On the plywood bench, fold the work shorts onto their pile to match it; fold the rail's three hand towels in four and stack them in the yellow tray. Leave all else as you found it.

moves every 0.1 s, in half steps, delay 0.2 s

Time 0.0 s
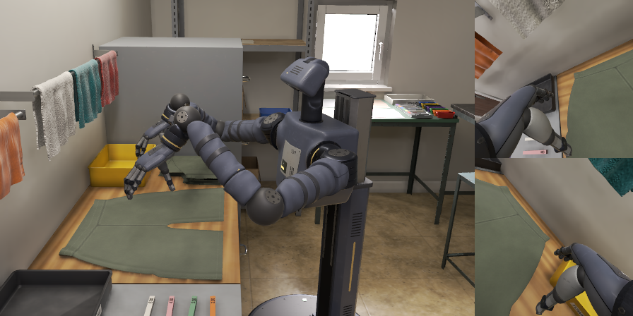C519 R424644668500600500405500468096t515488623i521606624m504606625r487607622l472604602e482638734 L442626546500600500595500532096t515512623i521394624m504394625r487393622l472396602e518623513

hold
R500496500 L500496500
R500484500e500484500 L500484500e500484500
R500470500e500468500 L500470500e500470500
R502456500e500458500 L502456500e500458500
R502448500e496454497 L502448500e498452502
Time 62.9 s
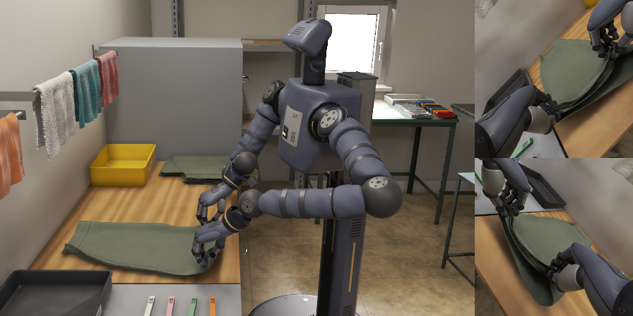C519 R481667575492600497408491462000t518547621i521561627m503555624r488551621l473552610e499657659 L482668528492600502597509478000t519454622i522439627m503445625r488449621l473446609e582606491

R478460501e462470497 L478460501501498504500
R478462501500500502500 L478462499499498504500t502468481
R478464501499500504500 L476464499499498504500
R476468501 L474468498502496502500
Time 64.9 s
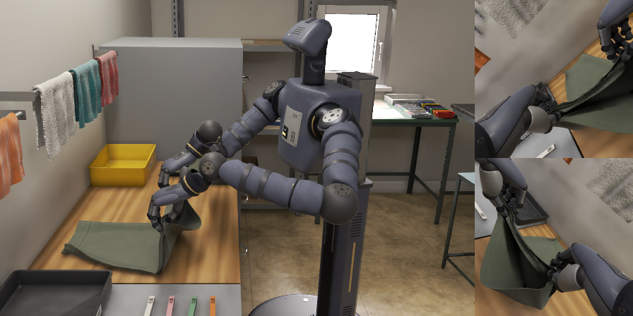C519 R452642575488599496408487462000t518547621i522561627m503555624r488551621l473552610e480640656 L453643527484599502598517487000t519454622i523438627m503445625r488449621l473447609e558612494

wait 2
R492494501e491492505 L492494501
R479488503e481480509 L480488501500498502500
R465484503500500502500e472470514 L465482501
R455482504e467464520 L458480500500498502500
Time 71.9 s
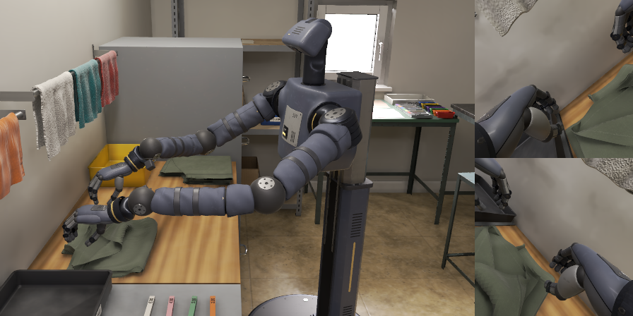C519 R397653587470595487412468464026t515526624i521568625m504567625r488568621l473569610e470631672 L398653527456589506588545486027t515474624i521433625m504433625r487432622l472430609e519617518

R547486527506502489500 L546486488498510488500
R541490522503502490500 L540490489499510490500
R530494516503502492500e498498516 L531494494501508492500
R517498508 L519500497
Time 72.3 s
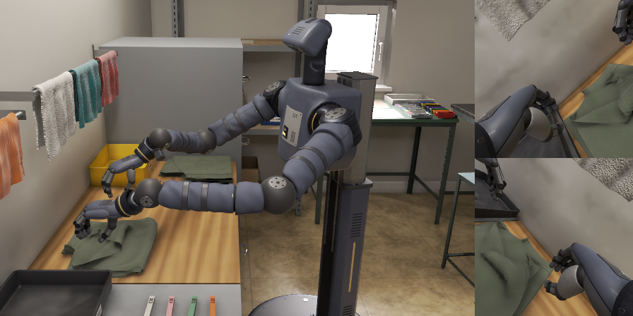C519 R408649593478597491409477465026t515526624i521568625m504567625r488568621l473569610e471633677 L409649524465593508591536478027t515474624i521433625m504433625r487432622l472430609e526614510

hold
L500500500
hold
hold
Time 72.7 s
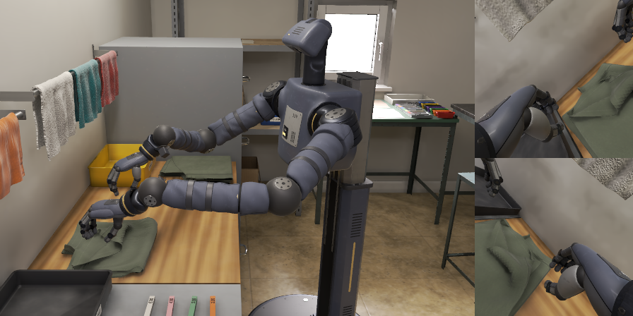C519 R410649594480598492409479465026t515526624i521568625m504567625r488568621l473569610e470632679 L411649524467594509591534477027t515474624i521433625m504433625r487432622l472430609e528614509

hold
R503500490500500498500t500501500i500499500r500499500 L503500496
R509502481i500501500l500499500 L503500492498502498500
R513506467502500498500t501505499i500498500m500498499 L506500485499504496500
R516508458503500496500t500502500m500498500r500498500 L508498483498504498500
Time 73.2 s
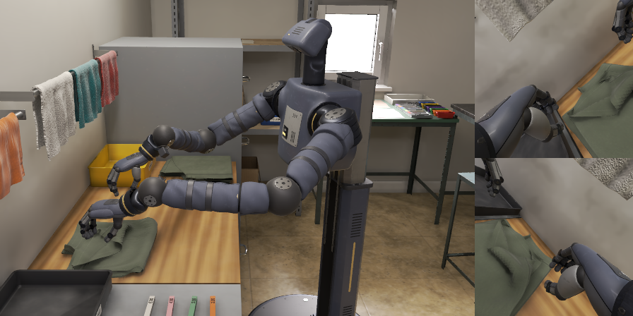C519 R411649592481598492409480465026t515527624i521567625m504567625r488568621l472569610e470632677 L411649523468594509591534476027t515474624i521433625m504433625r487432622l472430609e528614509

R516510456t501506499i500497500m500498500 L511500481498504498500
R516512456501498496500t500500501r500498500l500499500 L511500481499504496500
R516514458501498496500t500505499i500497499m500498499 L508500483499504496500
R516514460t499499500i500499500m500499500r500499500l500498500 L508500485499504496500
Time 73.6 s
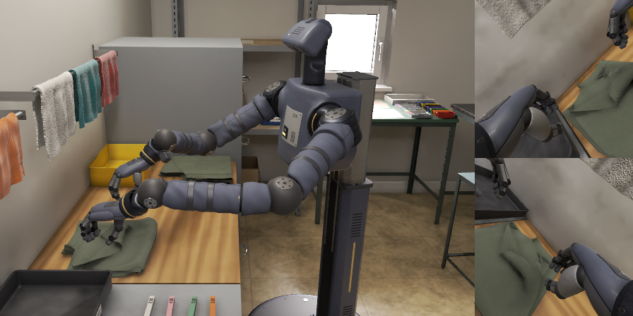C519 R414651583484598493408482464019t516531624i521565625m504565625r488566621l472568610e471632669 L413649519470595509591531473027t515474624i521433625m504433625r487432622l472430609e528613508

R514516460503500496500t500504499i500498500m500498500 L508500485499504496500
R514518460503498496500t500498501r500498500l500498500 L510498485498504498500
R514518462501498496500t500504499r500499500 L510498485498504498500
R513520463t500498500m500499500r500498500l500498500 L510500487499504496500
